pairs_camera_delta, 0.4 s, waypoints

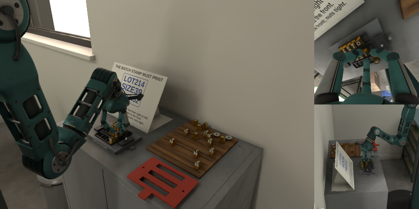R -148 89 891, -1 86 52, -19 50 -84, 23, tips 0 -20 153, 17 10 152, -17 10 153. Base. Camera 1426, 0 -90 -43

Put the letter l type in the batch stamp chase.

position x=+85 y=-11 z=-7 rotation rx=-2.1 ry=+1.7 rz=+0.5 grip=+1 thumb thumb_x=+0 thumb_y=+1 thumb_z=+0 index index_x=+1 index_y=+1 index_z=+0 middle middle_x=+0 middle_y=+0 middle_z=+0 | base forward=+0 left=+0 turn_left=+0.0
